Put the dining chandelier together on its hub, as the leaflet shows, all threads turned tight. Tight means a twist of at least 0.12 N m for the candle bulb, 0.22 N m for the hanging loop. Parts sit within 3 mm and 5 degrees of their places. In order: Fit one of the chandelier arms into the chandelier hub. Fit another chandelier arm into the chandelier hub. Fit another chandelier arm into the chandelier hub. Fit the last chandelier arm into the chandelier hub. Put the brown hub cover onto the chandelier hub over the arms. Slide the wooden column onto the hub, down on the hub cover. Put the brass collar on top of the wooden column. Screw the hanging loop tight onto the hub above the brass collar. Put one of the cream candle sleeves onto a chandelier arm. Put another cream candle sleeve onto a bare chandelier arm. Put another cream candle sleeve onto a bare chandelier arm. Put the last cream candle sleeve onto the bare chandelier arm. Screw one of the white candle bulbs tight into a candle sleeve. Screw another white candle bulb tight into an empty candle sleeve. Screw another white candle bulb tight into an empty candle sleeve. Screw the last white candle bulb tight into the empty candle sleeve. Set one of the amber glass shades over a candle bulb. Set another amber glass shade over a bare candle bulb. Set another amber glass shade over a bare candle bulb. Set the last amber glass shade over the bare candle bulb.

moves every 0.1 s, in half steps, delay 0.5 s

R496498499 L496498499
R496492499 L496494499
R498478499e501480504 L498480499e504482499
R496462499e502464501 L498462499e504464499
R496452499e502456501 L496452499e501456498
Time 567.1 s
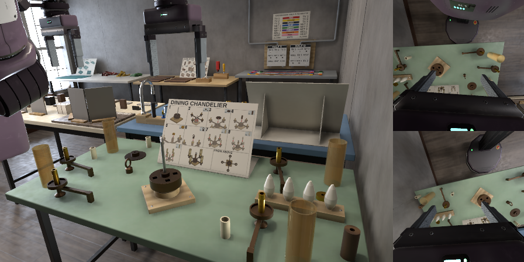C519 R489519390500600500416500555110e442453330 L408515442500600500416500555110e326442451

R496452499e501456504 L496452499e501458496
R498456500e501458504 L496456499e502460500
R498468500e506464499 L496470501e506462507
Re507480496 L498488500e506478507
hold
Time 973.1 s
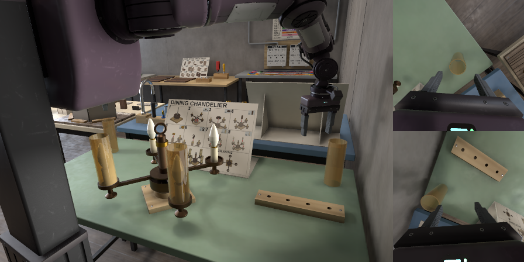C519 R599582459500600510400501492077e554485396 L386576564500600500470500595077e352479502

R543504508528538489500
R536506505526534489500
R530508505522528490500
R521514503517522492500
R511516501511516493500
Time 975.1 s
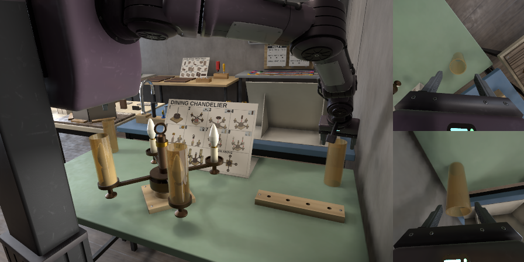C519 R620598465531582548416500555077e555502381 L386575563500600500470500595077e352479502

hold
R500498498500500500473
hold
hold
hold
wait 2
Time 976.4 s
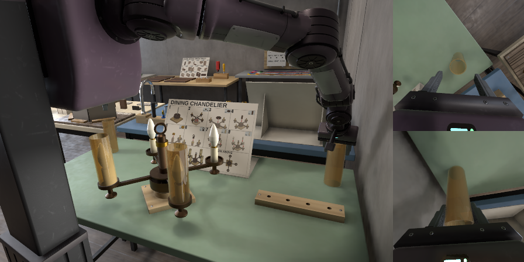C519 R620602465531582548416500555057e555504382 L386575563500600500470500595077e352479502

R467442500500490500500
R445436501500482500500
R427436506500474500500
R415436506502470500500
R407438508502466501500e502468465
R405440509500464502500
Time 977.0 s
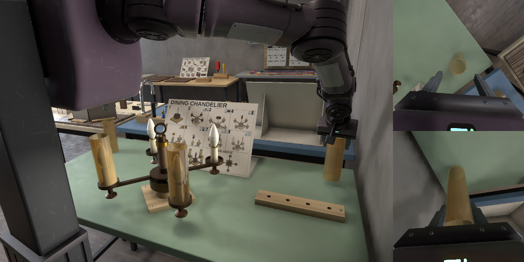C519 R616593465529582549414500551057e556499376 L386575563500600500470500595077e352479502

R405440507500464500500
R405440507500464500500
R406440505500464502500
R406440505500464502500
R406440505500466500500
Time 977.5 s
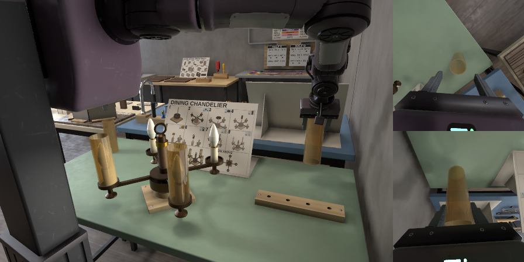C519 R594576467514582556403500525057e556490363 L386575563500600500469500595077e352479502

R405440507500464500500
R405440507500464502500
R406440505500464502500e503484512
R406440503500466502500e502480516
R406438503500466500500
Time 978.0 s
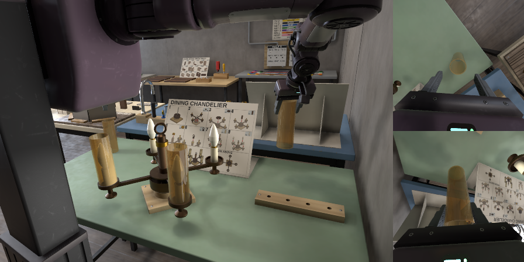C519 R568560468496582557400500492057e555486357 L386575563500600500470500595077e352479502

R406442503500464500500
R408440504500464502500
R408442502500466502500
R405450501500468500500
R408466502500470500500e503476545
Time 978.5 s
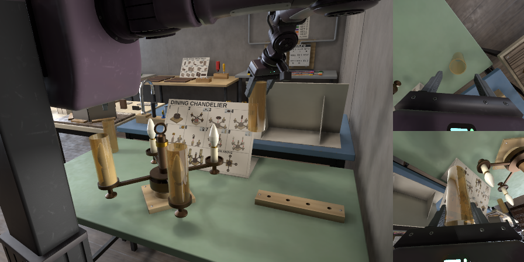C519 R543544470477582552408500460057e555482358 L386575563500600500469500595077e352479502

R426498500500476502500
R448524498500484502500
R475532498500490500500
R493524496
R501516496
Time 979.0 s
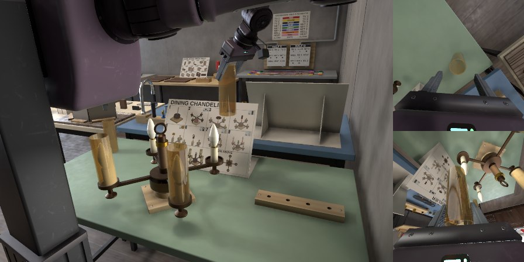C519 R518531471462582542425499434057e556477367 L386575563500600500470500595077e352479502

R501510496
R499504496
hold
hold
hold
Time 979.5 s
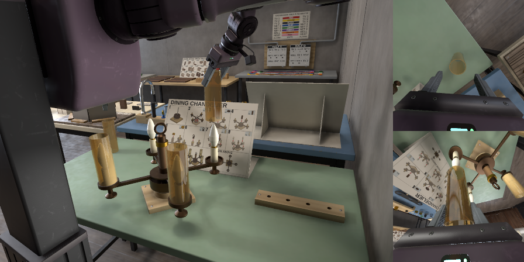C519 R510538472458582539431499427057e557478371 L386575563500600500470500595077e352479502

hold
hold
R503498497
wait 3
R501506496500500502500
R501516494
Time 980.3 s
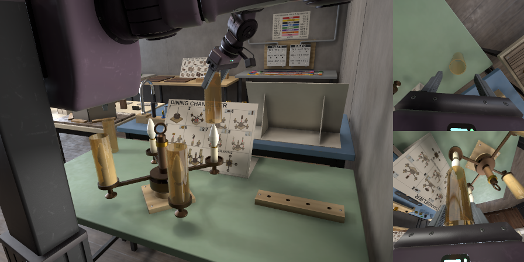C519 R510539472458582539431499427057e557478371 L386575563500600500470500595077e352479502

R499530494500500502500
R499542496
R501556496
R501568496
R499576494
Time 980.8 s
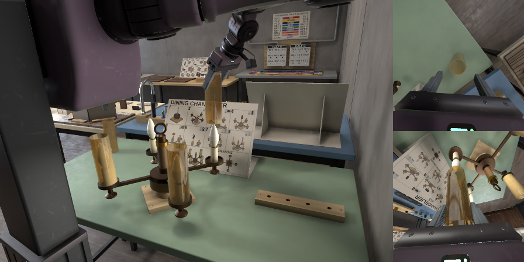C519 R511541471457582539431498427057e557479370 L386575563500600500470500595077e352479502

R499576496e500522516
R499566496e503516520
R499554496
R501538496
R499524494
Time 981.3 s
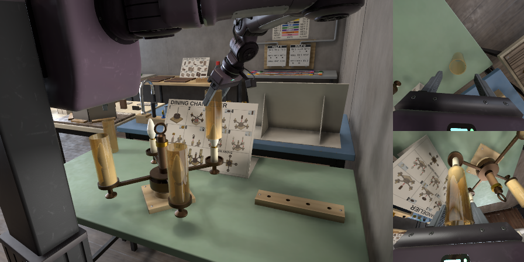C519 R510557471457581539431498427057e557485372 L386575563500600500470500595077e352479502

R501514496
R501510496
hold
hold
hold
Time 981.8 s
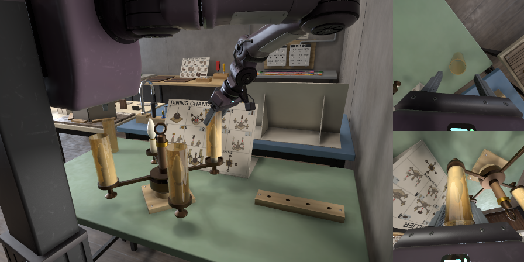C519 R510571471457581539431498427057e557489374 L386575563500600500470500595077e352479502

R500500498
R500502500
R500506498
R500508498
R501510498
R501510496
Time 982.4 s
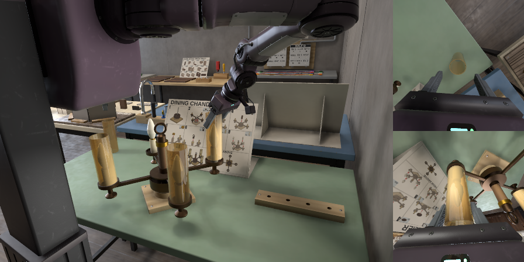C519 R510573471457581539431498427057e557490375 L386575563500600500470500595077e352479502

R499508496
R499508496
R501506496
hold
R500500498
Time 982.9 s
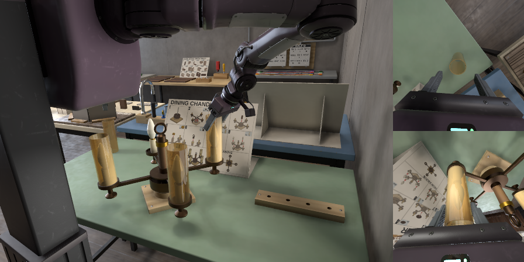C519 R510576471457581539431498427057e557491375 L386575563500600500470500595077e352479502

hold
hold
R499500496500500500520
hold
hold
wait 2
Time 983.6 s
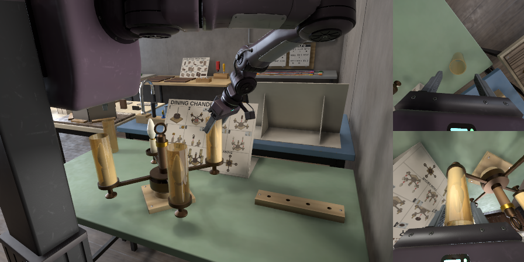C519 R510577471457581539431498427057e557491376 L386575563500600500470500595077e352479502

hold
R501494498 L501506496
R501486498 L501520496
R501472498 L499532494500502500500
R500458498 L499540494
R501442498500498498500 L501542494e510528508
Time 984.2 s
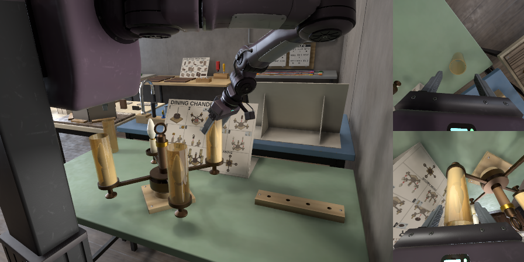C519 R510577471457581539431498427077e557491376 L386575563500600500470500595077e352479502

R504428493497496495500e502466500 L501536496502502500500e512524507
R515426486489494488500 L497522497e509512504
R528432479482488478500
R540440472476484471500
R548442468476484469500
